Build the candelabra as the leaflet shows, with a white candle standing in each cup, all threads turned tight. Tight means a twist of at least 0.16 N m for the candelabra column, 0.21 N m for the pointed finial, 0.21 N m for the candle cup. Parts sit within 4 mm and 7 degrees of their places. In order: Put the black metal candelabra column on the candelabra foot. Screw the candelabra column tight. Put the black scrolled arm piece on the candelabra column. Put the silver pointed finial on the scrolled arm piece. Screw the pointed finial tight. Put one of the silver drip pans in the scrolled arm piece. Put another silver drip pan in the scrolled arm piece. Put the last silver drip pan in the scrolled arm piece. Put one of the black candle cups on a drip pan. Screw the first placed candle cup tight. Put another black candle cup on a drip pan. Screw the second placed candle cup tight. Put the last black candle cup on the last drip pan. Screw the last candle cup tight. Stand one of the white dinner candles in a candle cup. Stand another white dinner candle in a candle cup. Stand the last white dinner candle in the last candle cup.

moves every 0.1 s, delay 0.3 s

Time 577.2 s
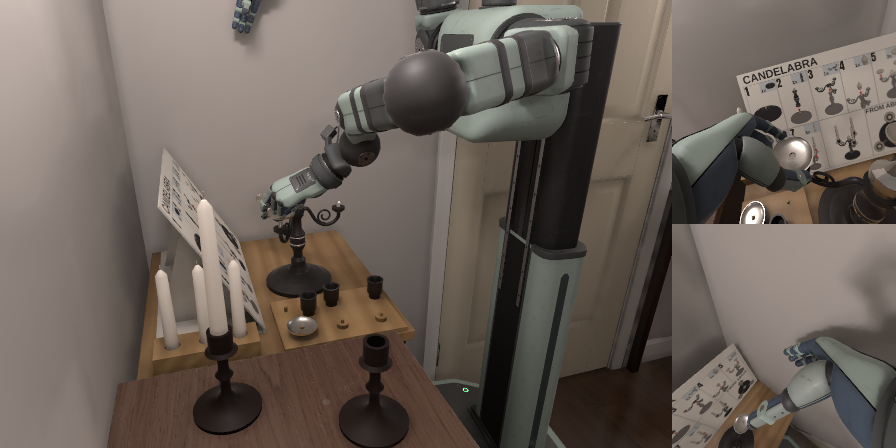C522 R449498517476589461463529589081t513490603i518589604m503590605r489590602e540441532 L471582459468581549586503551033t513492604i513430605m505462552r491463547e522520385

hold
hold
hold
hold
L501500500500500501500
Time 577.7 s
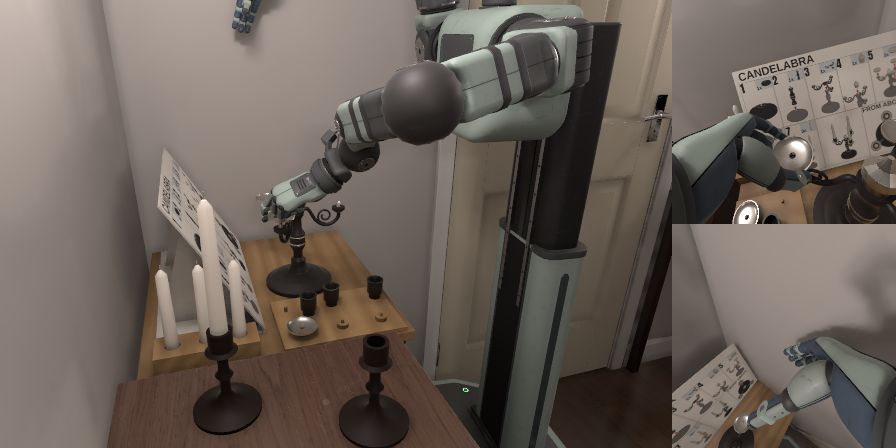C522 R449498517476589461463529589081t513490603i518589604m503590605r489590602e540441532 L471583460468580550586503551033t513492604i513430605m505462552r491463547e523522385

L501502499
L501504499500500501500
L501504500
L501504500
L501504501
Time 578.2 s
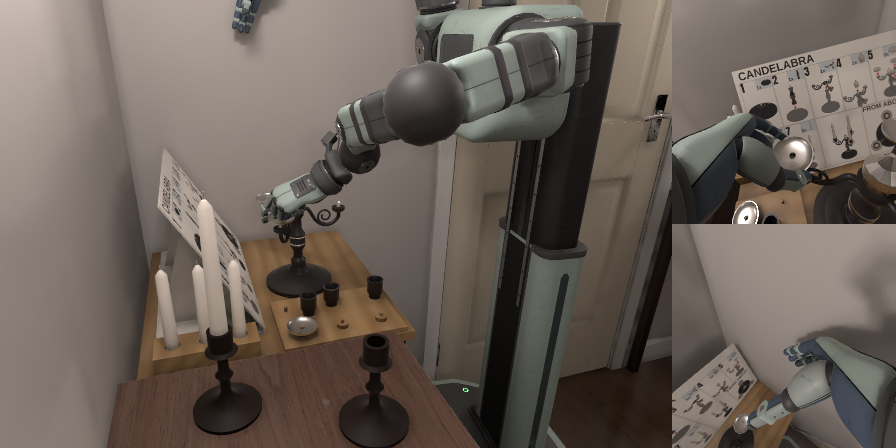C522 R449498517476589461463529589081t513490603i518589604m503590605r489590602e540441532 L471584459467580550586504551033t513492604i513430605m505462552r491463547e524522384

L501505501
L501503501
hold
hold
Lt500491500i501509500
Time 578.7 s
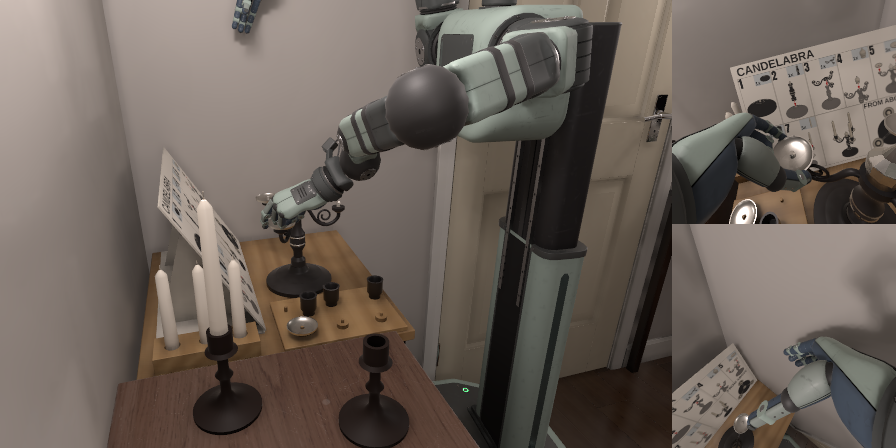C522 R449498517476589461463529589081t513490603i518589604m503590605r489590602e540441532 L471587459467580550586504551033t513492604i513430605m505462552r491463547e524523384

Lt500497500i500503500
Lt500501500i500499500
hold
Lt500501500
Li500499500
Lt500503500i500497500
Lt500506500i500493500m500501503r500501502
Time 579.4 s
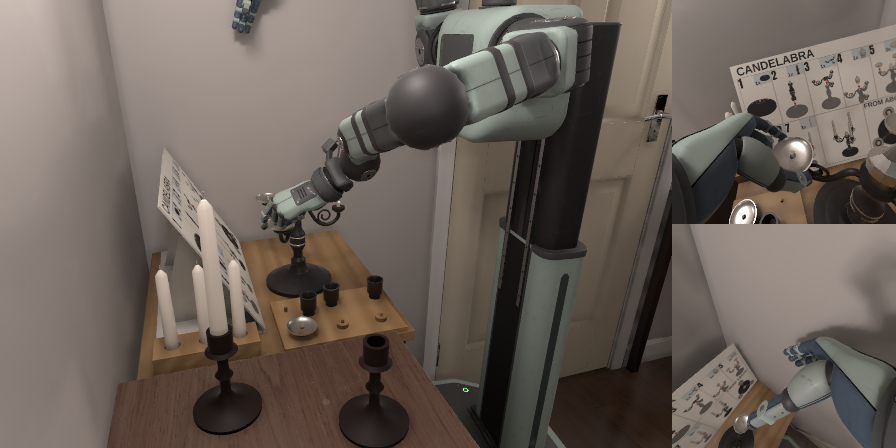C522 R449498517476589461463529589081t513490603i518589604m503590605r489590602e540441532 L471587459467580550586504551036t513494604i513428605m505462552r491463547e524523384

Lm500501505r500501504
Lr500501504
L502499500t500502500m500500505r500501505
L504492495i500499500m500500505
L506487488499499500500r501501504
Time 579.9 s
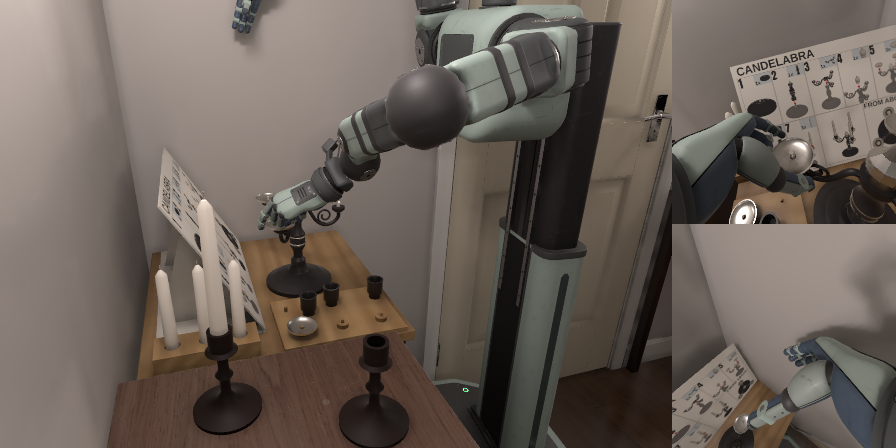C522 R449498517476589461463529589081t513490603i518589604m503590605r489590602e540441532 L471587459467580550586504551045t513500605i513421605m505463557r491465550e524523384

L511495475499497499500m500500503
L516509464500496498500
L517524461500495498500
L515534464500495499500
L513541469500495499500
